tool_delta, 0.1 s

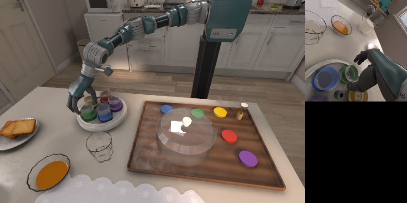R -288 436 505, -4 100 3, -69 0 -72, 63, tips 15 7 125, 24 85 125, 7 85 126, -10 41 59, -22 40 54. Base. Camera 529, -1 63 77, 100 2 0

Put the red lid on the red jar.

R500500497500500500501t500500500i500501500m500501499r500500502l501499504 B500500500
